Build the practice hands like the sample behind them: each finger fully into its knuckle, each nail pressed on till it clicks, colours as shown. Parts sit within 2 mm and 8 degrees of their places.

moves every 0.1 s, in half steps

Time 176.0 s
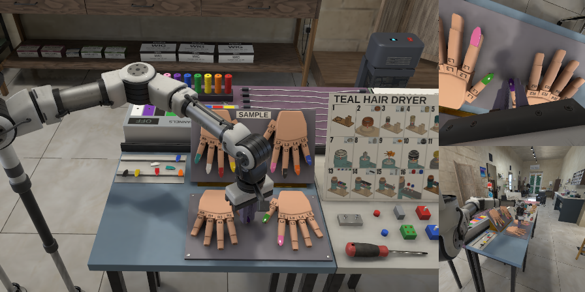C540 R522696411501600500413501451013e451629467

hold
hold
hold
R500520500
R498514501
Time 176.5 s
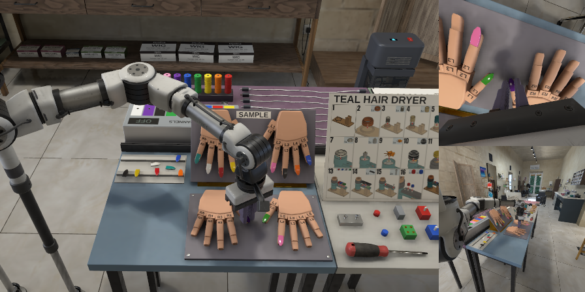C540 R522696411501600500413501451013e451628466

R498508501
R498502501500500500510
R498502501500500500506
hold
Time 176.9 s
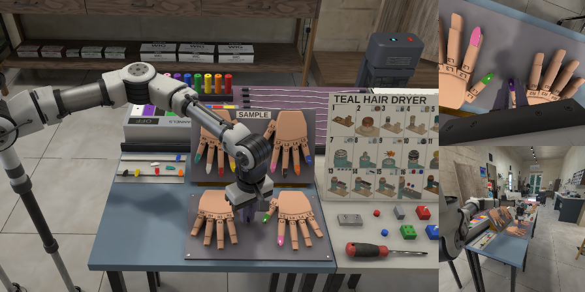C540 R522696411501600500413501451013e451628467

hold
hold
hold
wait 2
R500488500
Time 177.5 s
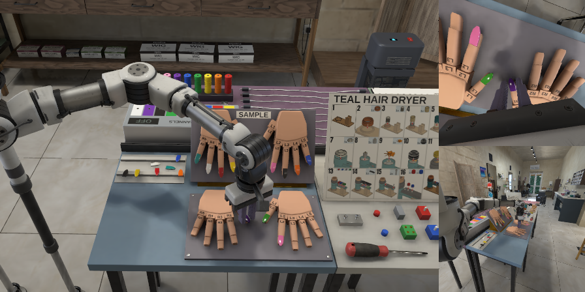C540 R522696411501600500413501451019e451628467

R497476502500500500510
R480464510
R459462522500504500500e477470538
R436470538500510500500
